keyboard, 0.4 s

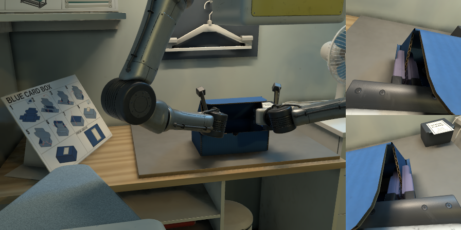R 315 337 1132, -13 18 98, 99 1 13, 2. L 94 337 1100, -15 17 97, 99 -1 15, 2. Base. Camera 479, 0 28 96, 100 2 0

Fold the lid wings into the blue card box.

R> d1 f11 s5 i7 q1 j1 x2 L> d1 f11 s6 i7 e1 j1 x2
